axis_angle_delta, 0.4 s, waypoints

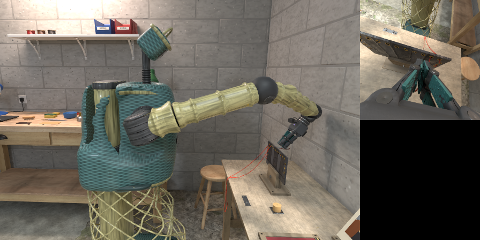R 790 127 922, -59 0 -81, 0 100 0, 3. Base. Camera 271 -1118 1326, -5 98 -22, 100 5 0

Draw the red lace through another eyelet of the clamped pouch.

position: -0.1 0.0 0.0; rotation: 0.13 0.71 0.69 0.1; gripper: 0.0
base: 0.0 0.0 0.0
